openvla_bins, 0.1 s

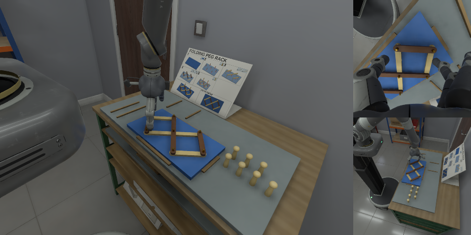R -101 -12 710, -8 82 57, 0 -57 82, 114, tips 0 -73 176, 30 125 157, 0 65 178, -30 122 159. Base. Camera 493, 6 -83 -56

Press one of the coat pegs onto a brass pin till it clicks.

134 129 124 128 129 128 163 128 130 128 128 128 128 128 125 128 128 128 128 128 128 128
